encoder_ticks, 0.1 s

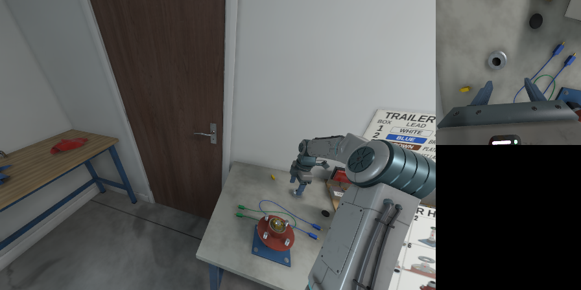R joints 39 37 30 90 -19 59 83, 583 -179 95, 0 1 -100, -100 -5 0, 70. Torso joints 454. Base. Camera 13 157 668, 85 7 -53, 8 -100 0
2495,2465,2384,3072,1828,2720,2988,70,454,0,0,2048

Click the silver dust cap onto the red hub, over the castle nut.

2513,2532,2399,2995,1791,2738,2857,70,454,0,0,2048
